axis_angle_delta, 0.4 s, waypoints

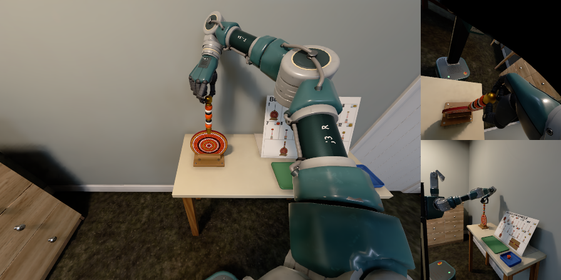R 562 -229 316, -2 -1 -100, -59 81 1, 11, tips 17 29 107, 18 67 108, 7 43 74, -10 40 66, -22 39 60. Base. Head -25 42. Camera 129 -39 556, 67 -31 -67, -42 -91 0

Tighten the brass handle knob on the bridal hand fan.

position: 0.0 0.0 -0.1; rotation: -0.03 -0.01 -1.00 15.7; gripper: 0.0; thumb: 0.0 0.7 -0.4; index: 0.1 -1.1 -0.4; middle: 0.0 0.0 -0.4; ring: 0.0 0.0 -0.3; little: 0.1 0.1 -0.3
base: 0.0 0.0 0.0
head: 0.1 0.0
